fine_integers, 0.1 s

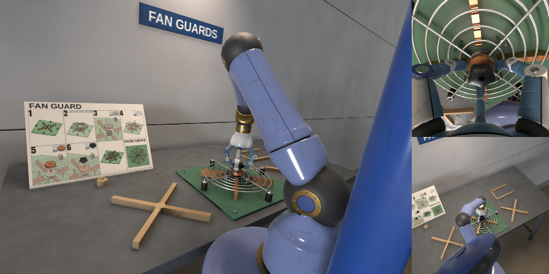R 460 -215 73, -1 1 -100, -99 -15 1, 58, tips 0 -37 138, 32 19 139, -32 19 139. Base. Camera -96 388 395, 77 -59 -25, -58 -81 10
46041,-21509,7315,-23764,20498,208,5843,0,-3670,13819,3235,1896,13870,-3223,1908,13874,0,0,0

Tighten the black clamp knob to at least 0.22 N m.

46027,-21507,7325,-28063,14141,222,5833,0,-3662,13803,3267,1960,13904,-3244,1982,13878,1,-2,0
